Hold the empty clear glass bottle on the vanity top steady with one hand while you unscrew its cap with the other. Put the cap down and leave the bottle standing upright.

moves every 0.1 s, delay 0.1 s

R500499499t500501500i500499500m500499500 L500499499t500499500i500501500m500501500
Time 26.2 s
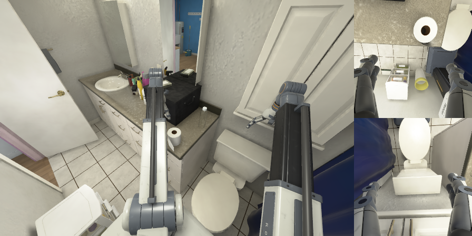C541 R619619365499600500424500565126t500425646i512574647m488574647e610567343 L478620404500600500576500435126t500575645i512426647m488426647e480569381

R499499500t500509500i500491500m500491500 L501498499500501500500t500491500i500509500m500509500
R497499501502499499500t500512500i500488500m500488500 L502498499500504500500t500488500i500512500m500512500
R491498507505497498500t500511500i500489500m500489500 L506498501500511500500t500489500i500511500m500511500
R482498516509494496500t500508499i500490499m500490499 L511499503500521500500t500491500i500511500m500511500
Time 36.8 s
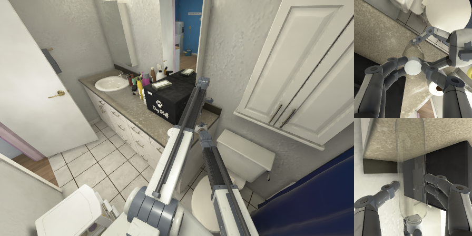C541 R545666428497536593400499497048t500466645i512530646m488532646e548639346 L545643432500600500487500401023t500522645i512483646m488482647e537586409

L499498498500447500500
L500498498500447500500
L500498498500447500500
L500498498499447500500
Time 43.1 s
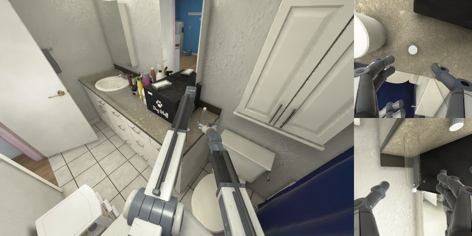C541 R558655417503535593400500503092t500445645i512554646m488554647e556630335 L527658436500600501549500587069t500544646i512458647m488457647e522600412

R500499499 L500496499
hold
hold
hold
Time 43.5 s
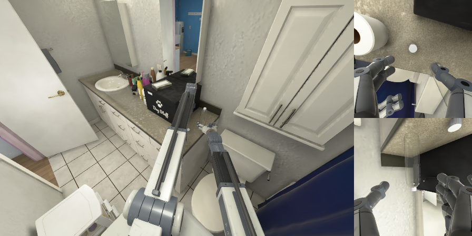C541 R558655416503536593400500503092t500445645i512554646m488554647e556630334 L527655436500600500549500587069t500544646i512458647m488457647e522597412

hold
hold
hold
L500498499
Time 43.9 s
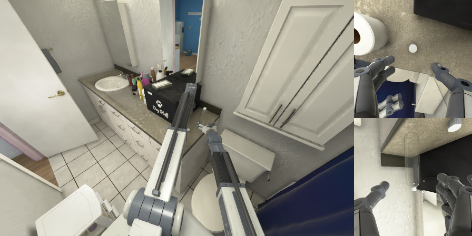C541 R558655416503536593400500503092t500445645i512554646m488554647e556630334 L527655436500600500549500587069t500544646i512458647m488457647e522597412

hold
hold
hold
hold
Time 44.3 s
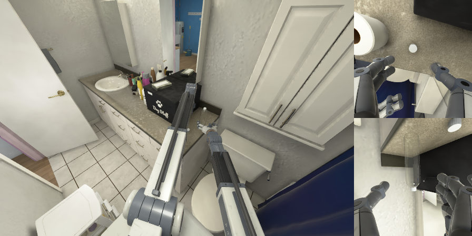C541 R558655416503536593400500503092t500445645i512554646m488554647e556630334 L527655436500600500549500587069t500544646i512458647m488457647e522597412

done
